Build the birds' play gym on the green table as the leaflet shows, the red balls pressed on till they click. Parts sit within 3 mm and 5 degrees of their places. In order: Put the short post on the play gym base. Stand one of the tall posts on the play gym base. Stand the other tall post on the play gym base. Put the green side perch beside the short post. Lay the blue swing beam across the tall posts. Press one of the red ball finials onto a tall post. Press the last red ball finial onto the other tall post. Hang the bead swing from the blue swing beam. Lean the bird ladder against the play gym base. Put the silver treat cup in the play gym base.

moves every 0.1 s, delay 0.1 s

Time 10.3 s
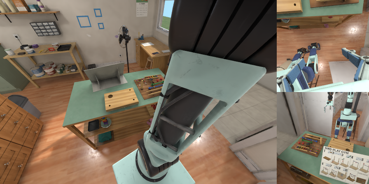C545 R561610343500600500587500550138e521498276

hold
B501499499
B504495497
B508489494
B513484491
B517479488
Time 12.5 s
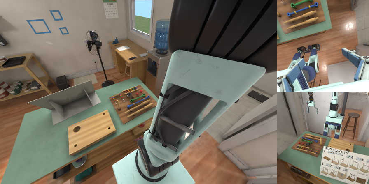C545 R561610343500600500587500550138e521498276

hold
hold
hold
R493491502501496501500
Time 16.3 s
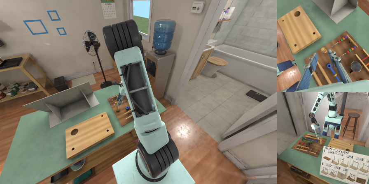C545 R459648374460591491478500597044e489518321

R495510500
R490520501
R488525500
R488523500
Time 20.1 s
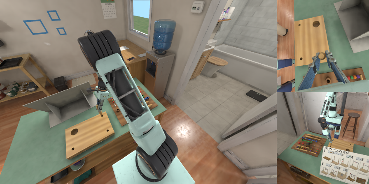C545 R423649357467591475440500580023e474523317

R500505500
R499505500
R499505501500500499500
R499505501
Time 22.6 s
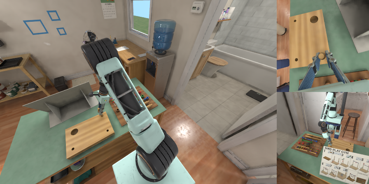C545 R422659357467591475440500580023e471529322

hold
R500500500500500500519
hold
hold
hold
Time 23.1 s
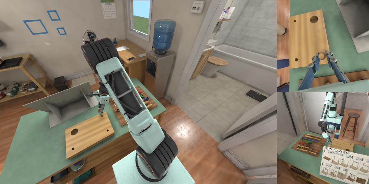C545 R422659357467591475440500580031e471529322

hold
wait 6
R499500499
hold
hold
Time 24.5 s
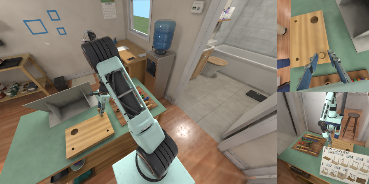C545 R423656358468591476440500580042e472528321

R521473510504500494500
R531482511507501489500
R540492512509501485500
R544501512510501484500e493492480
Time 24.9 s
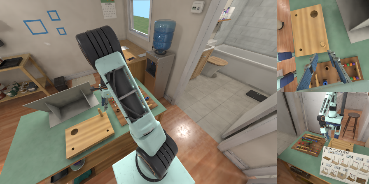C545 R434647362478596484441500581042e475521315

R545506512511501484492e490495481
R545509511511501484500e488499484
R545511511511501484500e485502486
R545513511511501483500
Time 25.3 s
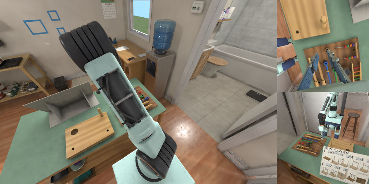C545 R454649367501600500443501582034e472518307

R544514510511501483500
R544516510511501483500
R544517510511501484500
R542518510511501484500e463527489
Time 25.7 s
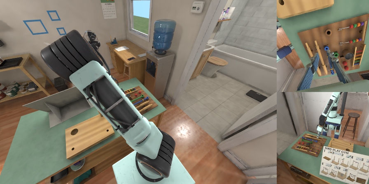C545 R473655372524596515444501583034e464522303

R539517510511501485500e461533489
R532516508509500487500e465534491
R526515507507500489500
R519512506506500491500
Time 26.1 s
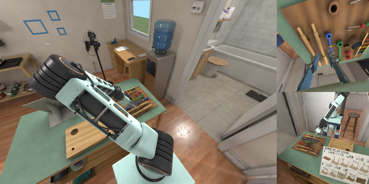C545 R488662375542587527445500584034e450534299

R512509504504500494500
R506505502503500497500
R503503501
hold
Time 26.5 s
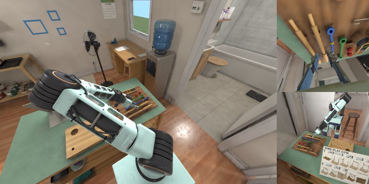C545 R493665377548582532446500584034e442543298

hold
hold
R505508504500501499500
R510516507
R512520509
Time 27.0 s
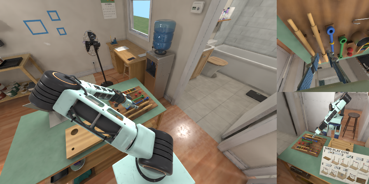C545 R493667378549581532446500584034e441545299

R512519507499500500500
R509515506
R506510504
R503505502
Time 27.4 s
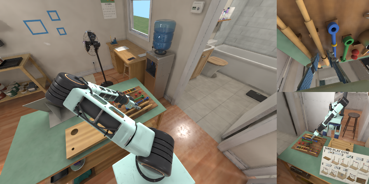C545 R498675381550581531447501585034e442551306

hold
R500500500
R500500500500500500473
hold
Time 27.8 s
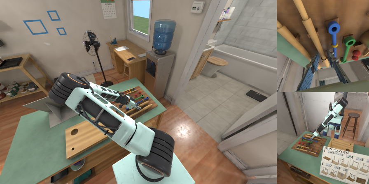C545 R499676382550581531446501584034e442552308

hold
hold
R500500500
hold
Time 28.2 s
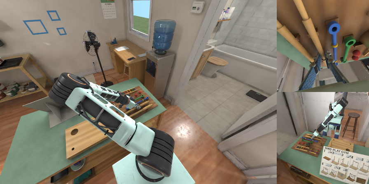C545 R499676382550581531446501584015e442552308

hold
hold
R500487499500500501500
R497474498498500502500
R488468490495499506500
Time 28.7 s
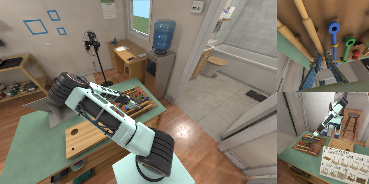C545 R499674381549581531446501584015e443550307

R477468482492498510500
R469471475490498512500e535452488
R464474471489499512500e535458487
R460478468489499512500e535464489
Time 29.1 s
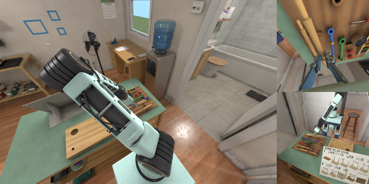C545 R490660375537590523444502583015e455530303

R460480468489498513500e533470491
R458482467488498514500
R458483466488498514500
R458484467489498513500
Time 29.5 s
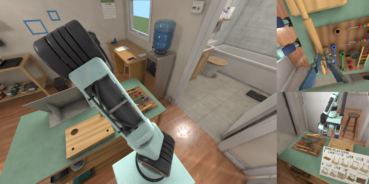C545 R473651361519598509441504581015e469516298

R457485467489498513500
R457487466488498514500
R457487466488498514500e512494499
R457488466489499514500
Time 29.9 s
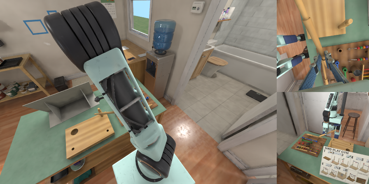C545 R455645346500600493438505578015e479510296

R456489465489498514500
R457489465488498514500
R457489466488498514500
R457491466489498514500
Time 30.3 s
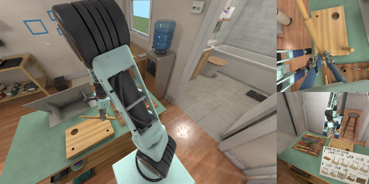C545 R437640331481595477435505576015e482509296

R457493466489499513500e494505506
R456493465488499513500e490507507
R456494464488498514500
R456496465489498514500
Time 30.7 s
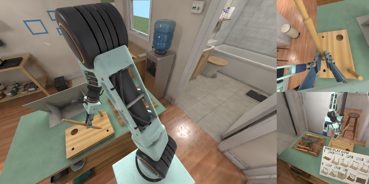C545 R418636316464585462432504573015e480510299

R458498467489499514500
R461501470490499512500
R467504474491499511500
R474508479493499509500e483517513
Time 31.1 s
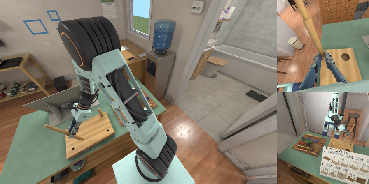C545 R400635302451570448429502570015e475515304

R481510485495500507500
R489509490496500504500
R496508497498501502500
R499505499499500502500
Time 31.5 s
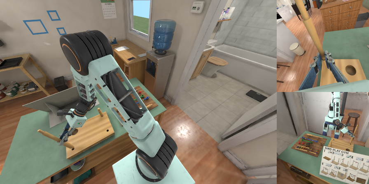C545 R392638295445560442428501569015e469522309

R499503499
hold
hold
hold
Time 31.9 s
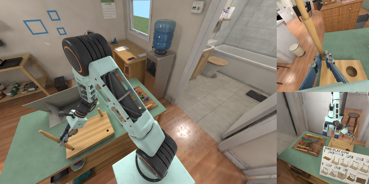C545 R391640295444559442428500569015e468523311

R500501500
R500503500
R499505500499500500500
R499505501
R500505501
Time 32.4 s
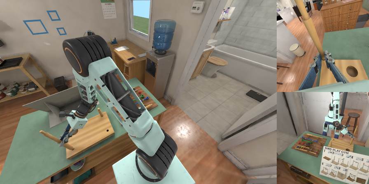C545 R391642295444558441428501569015e467524312

R500504500
R500504500
R500503500
R500504500
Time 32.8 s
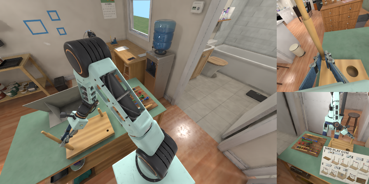C545 R391643295444558441428500569015e466526313

R500505500
R500505500
R501505500
R501505500
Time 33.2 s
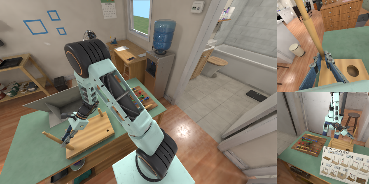C545 R391645295444558441428500569015e465527314

R500505500
R500505500
R500504500
R501505500
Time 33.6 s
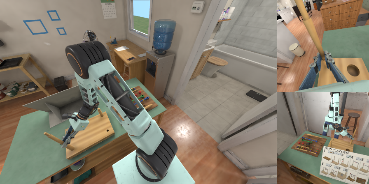C545 R391648295444558441428500569015e465528315

R500505500
R500504500
R500500500
hold
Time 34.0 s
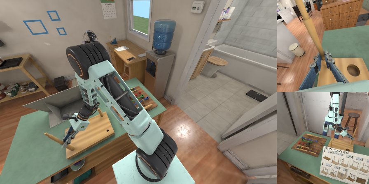C545 R391648295444558441428500569015e464529315

hold
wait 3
R500500500500500500519
hold
hold
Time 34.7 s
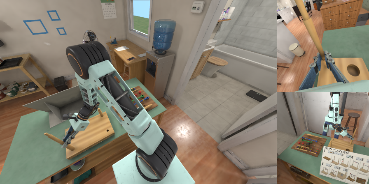C545 R391648295444558441428500569015e464529315

R500500500
hold
hold
hold
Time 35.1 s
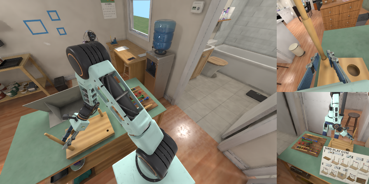C545 R391648295444558441428500569034e464529315

hold
R508492508
R518484517501500499500
R529483526505501494500
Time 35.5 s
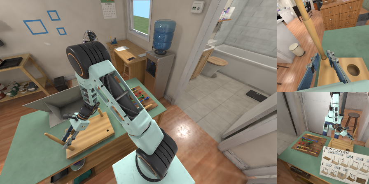C545 R392647296444558441428500569034e466528315

R535487529510502488500
R539492530512502485500
R543497530512502485500
R544501530512502485500
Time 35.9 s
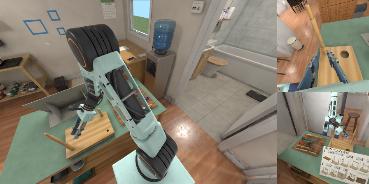C545 R407641308452572451430502572034e475517308

R545503530512501484500e509487480
R545505530512501484500e505490481
R544507530512502485500e504492484
R546508530513502484500
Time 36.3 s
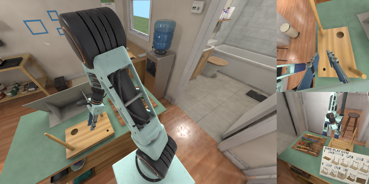C545 R426642321468588466433504574034e480511300

R546508529513502484500
R545509529513502484500
R545509529512502484500
R545510529512502484500
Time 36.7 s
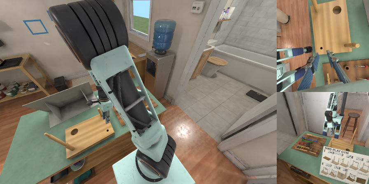C545 R446645334488598484437505577034e481509295

R545511528513502484500e483505492
R545512528513502484500e477509492
R545513528513502484500e472513494
R545514529513502484500e468518496
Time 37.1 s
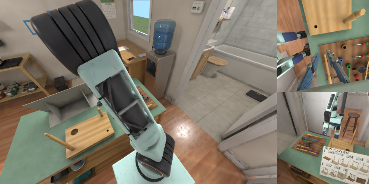C545 R465649346510600502440504580034e475511293

R544515528513502484500e463523496
R543516527513502484500e458530497
R541517525512501485500e455536498
R534516521511501487500e459537499
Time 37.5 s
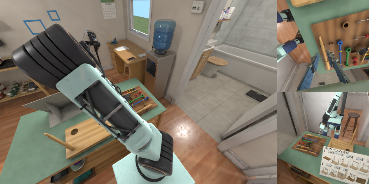C545 R485656358532593518444503583034e461520293

R529516518510501489500e463538500
R520514513507501492500e471533499
R514511509505500494500e479527499
R507507505503500496500
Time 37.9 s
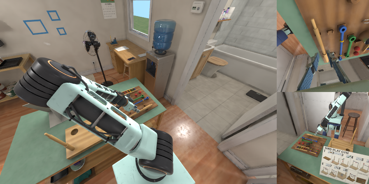C545 R497662365546584529446501584034e447534293

R503504502502500498500
hold
hold
hold
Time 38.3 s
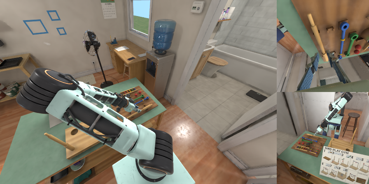C545 R499664367549581531446500584034e443539293

R505509503
R510518506
R513522509
R513520508
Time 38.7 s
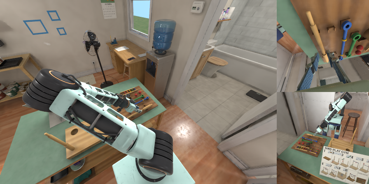C545 R501668368549581531446500584034e443542297

R510516506
R506511504
R503505502
hold
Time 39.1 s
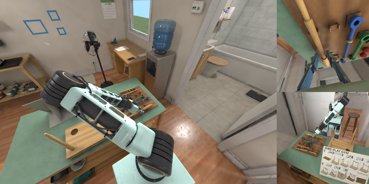C545 R506675371549581531446500584034e442548304

R500500500
R500500500500500500473
hold
R500500500
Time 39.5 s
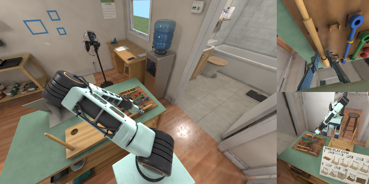C545 R506676371549581531446500584029e442548305

hold
hold
hold
hold
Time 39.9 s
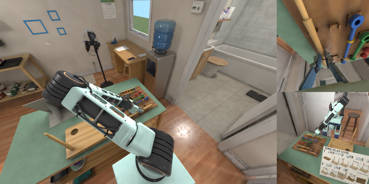C545 R506676371549581531446500584015e442548305

hold
R500489500499499501500
R499477499498499502500
R495470496495499507500
R490469493491499511500
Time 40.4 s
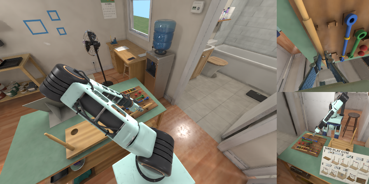C545 R505669370546583530445500584015e446542304

R486470490489499513500
R483471487488498514500
R479472485488498514500e556461498
R477473483488498514500e550470495
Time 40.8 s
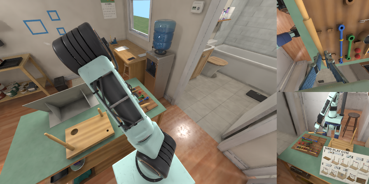C545 R499656366528594517443502582015e469519305

R475476482487498514500e544477495
R475477482487498515500e538484496
R473479482488498515500
R472480480488498515500
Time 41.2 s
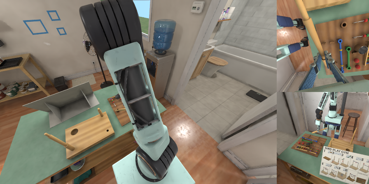C545 R489646358508600500440504580015e488508302

R470481480488498515500
R470483480487497515500
R470486479487497515500
R469487479488498515500
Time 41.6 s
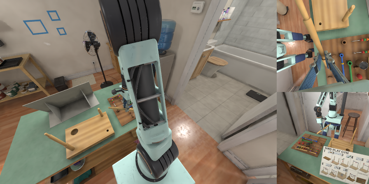C545 R476638349487598483436505576015e496506302

R468488478488499515500
R468490478488498515500
R467493478487498515500
R468496479488498515500
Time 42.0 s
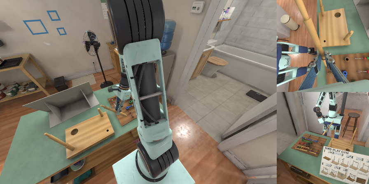C545 R463633340468588466432504573015e498506304

R469499479488498515500e492512520
R469502479488498514500
R471506481489499513500
R476508485491499511500
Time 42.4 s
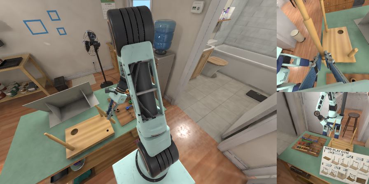C545 R449633331452572450429502571015e496511313

R483510489493499509500
R490511493494499507500
R495510496496500505500
R498506498498500503500
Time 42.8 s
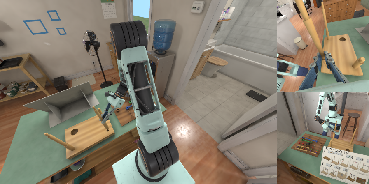C545 R443637326445560442428500569015e493518323

R500503499499500501500
R500502500
hold
hold
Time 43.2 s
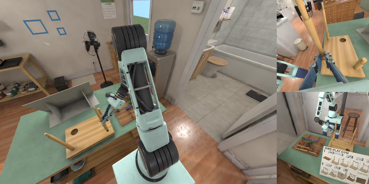C545 R442639326444558442428500569015e493521326

hold
R500501500
R500503499
R500504499
R500504500
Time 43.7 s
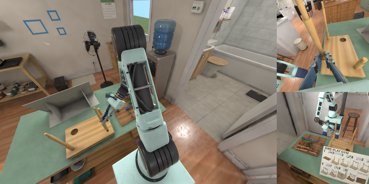C545 R442639326444559442428500569015e493521326

R501505500
R501505500
R500504500
R500504500
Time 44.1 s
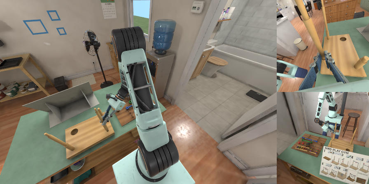C545 R443642326444558442428500569015e492522327

R500504500
R500503500
R500504500
R500505500
